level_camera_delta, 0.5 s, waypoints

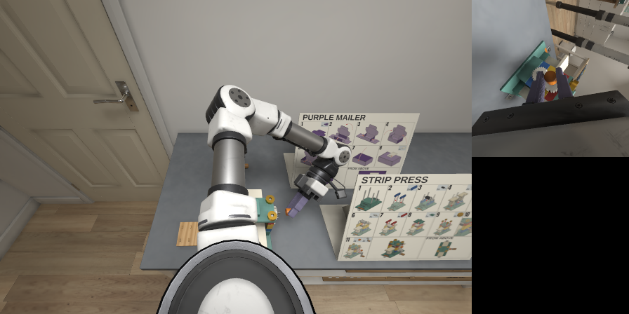R 172 561 249, -59 57 -58, 1 -71 -71, 21. Base. Head 0 50. Camera 674, 0 77 64, 100 0 0

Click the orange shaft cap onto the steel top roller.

R491504500500500500479 B500500500 E502498
